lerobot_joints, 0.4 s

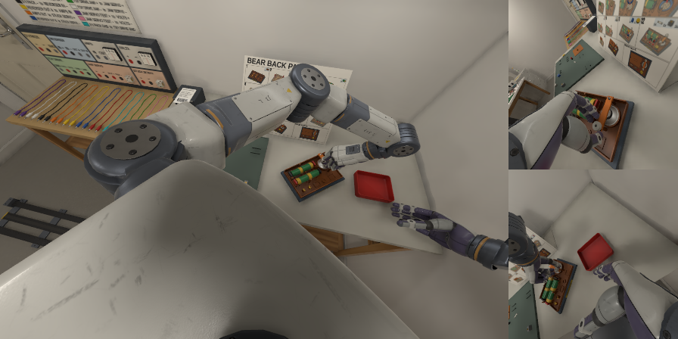R joints 49 60 -66 104 -79 46 -119, 488 -140 146, -35 84 -41, 80 4 -61, 96, tips 15 -12 123, 21 106 124, 4 106 125, -13 107 122, -28 104 102. L joints 81 4 -108 57 -89 106 -2, 551 91 71, 0 0 -100, 55 -84 0, 24, tips 15 -27 124, 24 -66 125, 6 -67 125, -10 -41 66, -22 -40 59. Torso joints 760. Base. Head 47 60. Camera 95 49 634, 33 36 -87, 74 -68 0
{"right_j1.pos": 49.4, "right_j2.pos": 60.2, "right_j3.pos": -66.2, "right_j4.pos": 104.0, "right_j5.pos": -78.5, "right_j6.pos": 46.5, "right_j7.pos": -119.1, "right_grip.pos": 100, "right_thumb_x.pos": 15.0, "right_thumb_y.pos": -12.1, "right_thumb_z.pos": 123.1, "right_index_x.pos": 21.1, "right_index_y.pos": 105.7, "right_index_z.pos": 124.2, "right_middle_x.pos": 4.0, "right_middle_y.pos": 106.4, "right_middle_z.pos": 125.3, "right_ring_x.pos": -12.5, "right_ring_y.pos": 106.7, "right_ring_z.pos": 121.6, "right_little_x.pos": -28.1, "right_little_y.pos": 104.4, "right_little_z.pos": 102.2, "left_j1.pos": 80.7, "left_j2.pos": 3.6, "left_j3.pos": -108.1, "left_j4.pos": 56.9, "left_j5.pos": -89.2, "left_j6.pos": 106.3, "left_j7.pos": -2.2, "left_grip.pos": 25, "left_thumb_x.pos": 15.2, "left_thumb_y.pos": -27.4, "left_thumb_z.pos": 124.2, "left_index_x.pos": 23.5, "left_index_y.pos": -66.5, "left_index_z.pos": 125.4, "left_middle_x.pos": 6.4, "left_middle_y.pos": -66.6, "left_middle_z.pos": 125.0, "left_ring_x.pos": -9.9, "left_ring_y.pos": -40.5, "left_ring_z.pos": 65.8, "left_little_x.pos": -21.7, "left_little_y.pos": -39.5, "left_little_z.pos": 59.3, "t1.pos": 759.6, "forward.pos": 0.0, "left.pos": 0.0, "turn_left.pos": 0.0, "pan.pos": 47.3, "tilt.pos": 60.5}

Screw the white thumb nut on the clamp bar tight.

{"right_j1.pos": 49.5, "right_j2.pos": 60.2, "right_j3.pos": -66.2, "right_j4.pos": 104.1, "right_j5.pos": -78.5, "right_j6.pos": 46.5, "right_j7.pos": -119.1, "right_grip.pos": 100, "right_thumb_x.pos": 14.9, "right_thumb_y.pos": -12.0, "right_thumb_z.pos": 123.1, "right_index_x.pos": 21.1, "right_index_y.pos": 105.6, "right_index_z.pos": 124.3, "right_middle_x.pos": 3.9, "right_middle_y.pos": 106.3, "right_middle_z.pos": 125.3, "right_ring_x.pos": -12.6, "right_ring_y.pos": 106.7, "right_ring_z.pos": 121.6, "right_little_x.pos": -28.1, "right_little_y.pos": 104.3, "right_little_z.pos": 102.2, "left_j1.pos": 83.7, "left_j2.pos": 5.0, "left_j3.pos": -106.7, "left_j4.pos": 60.3, "left_j5.pos": -87.6, "left_j6.pos": 108.9, "left_j7.pos": -1.0, "left_grip.pos": 25, "left_thumb_x.pos": 15.1, "left_thumb_y.pos": -27.5, "left_thumb_z.pos": 124.2, "left_index_x.pos": 23.5, "left_index_y.pos": -66.4, "left_index_z.pos": 125.4, "left_middle_x.pos": 6.3, "left_middle_y.pos": -66.7, "left_middle_z.pos": 125.0, "left_ring_x.pos": -9.9, "left_ring_y.pos": -40.7, "left_ring_z.pos": 65.9, "left_little_x.pos": -21.5, "left_little_y.pos": -39.2, "left_little_z.pos": 58.9, "t1.pos": 759.6, "forward.pos": -0.2, "left.pos": 0.1, "turn_left.pos": 0.0, "pan.pos": 47.3, "tilt.pos": 60.5}
